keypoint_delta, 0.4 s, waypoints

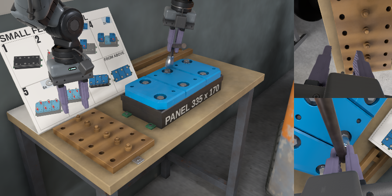R 80 360 989, -17 99 0, -99 -17 -2, 13. L -186 399 693, 0 100 0, 89 0 46, 40. Base. Camera 511, -1 48 88, 100 1 0

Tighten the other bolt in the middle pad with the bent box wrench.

R499502500488497497514502498 L500500500 B500500500
